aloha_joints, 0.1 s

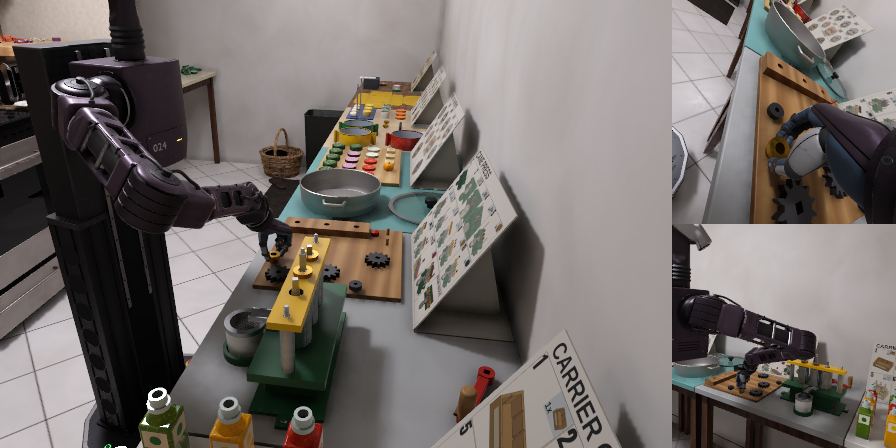R joints 74 29 -112 118 42 -39 34, 349 54 854, 0 0 -100, 26 97 0, 25, tips 13 21 104, 20 59 105, 5 58 104, -8 34 52, -18 33 47. Torso joints 702. Base. Camera 863 -798 1408, -35 83 -43, 92 39 2
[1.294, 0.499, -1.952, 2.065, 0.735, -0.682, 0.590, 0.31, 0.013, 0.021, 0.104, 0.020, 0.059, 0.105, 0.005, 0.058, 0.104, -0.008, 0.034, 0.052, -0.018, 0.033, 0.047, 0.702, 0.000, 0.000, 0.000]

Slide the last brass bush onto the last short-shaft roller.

[1.296, 0.502, -1.951, 2.068, 0.736, -0.683, 0.590, 0.12, 0.014, 0.038, 0.099, 0.018, 0.048, 0.102, 0.005, 0.049, 0.102, -0.008, 0.034, 0.051, -0.017, 0.033, 0.046, 0.702, 0.000, 0.000, 0.000]
